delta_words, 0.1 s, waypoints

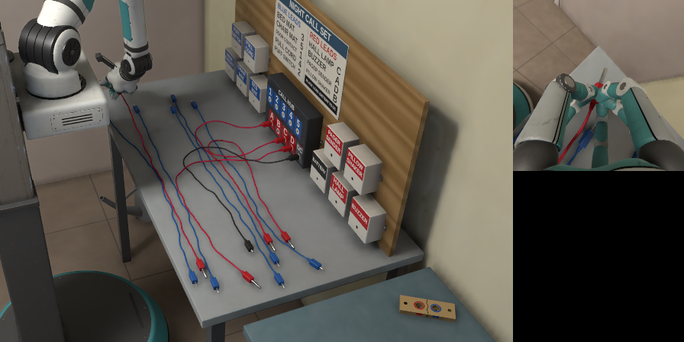R -416 1128 1929, -43 70 58, 89 22 40, 7, tips 0 -11 139, 5 -2 137, 7 7 139, -2 13 141, -12 -10 141. Base. Camera 1201, 3 60 80, 100 -5 0

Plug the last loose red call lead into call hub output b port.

R right 23 up 8 away 9 cw 1 close 2t500514491i482506485m484480480r510476479l525516477 B500500500
